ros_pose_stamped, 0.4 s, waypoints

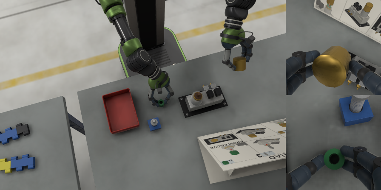R 564 -141 28, 55 -10 -83, -19 -98 0, 20, tips 0 -19 144, 12 18 146, -12 18 146. L 574 169 212, 58 20 -79, 33 -95 0, 41, tips 0 30 145, 12 -28 145, -12 -28 146. Base. Camera 868 -265 1044, -34 5 -94, 33 94 -6
right_pose: {position: {x: 0.5638, y: -0.1411, z: 0.0280}, orientation: {x: 0.953, y: -0.090, z: 0.289, w: 0.028}}
right_gripper: {position: 0.0199}
right_thumb: {thumb_x: 0.0000, thumb_y: -0.0188, thumb_z: 0.1444}
right_index: {index_x: 0.0115, index_y: 0.0184, index_z: 0.1464}
right_middle: {middle_x: -0.0115, middle_y: 0.0179, middle_z: 0.1464}
left_pose: {position: {x: 0.5740, y: 0.1693, z: 0.2119}, orientation: {x: -0.933, y: -0.156, z: -0.318, w: 0.054}}
left_gripper: {position: 0.0412}
left_thumb: {thumb_x: 0.0000, thumb_y: 0.0302, thumb_z: 0.1445}
left_index: {index_x: 0.0115, index_y: -0.0276, index_z: 0.1454}
left_middle: {middle_x: -0.0115, middle_y: -0.0285, middle_z: 0.1459}
base: {forward: 0.0000, left: 0.0000, turn_left: 0.000}

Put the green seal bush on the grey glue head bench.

right_pose: {position: {x: 0.5638, y: -0.1410, z: 0.0220}, orientation: {x: 0.953, y: -0.090, z: 0.289, w: 0.028}}
right_gripper: {position: 0.0052}
right_thumb: {thumb_x: 0.0000, thumb_y: -0.0050, thumb_z: 0.1394}
right_index: {index_x: 0.0115, index_y: 0.0065, index_z: 0.1423}
right_middle: {middle_x: -0.0115, middle_y: 0.0061, middle_z: 0.1425}
left_pose: {position: {x: 0.5736, y: 0.1692, z: 0.2128}, orientation: {x: -0.933, y: -0.156, z: -0.319, w: 0.053}}
left_gripper: {position: 0.0266}
left_thumb: {thumb_x: 0.0000, thumb_y: -0.0024, thumb_z: 0.1322}
left_index: {index_x: 0.0115, index_y: -0.0024, index_z: 0.1360}
left_middle: {middle_x: -0.0115, middle_y: -0.0015, middle_z: 0.1365}
base: {forward: -0.0001, left: 0.0002, turn_left: 0.000}
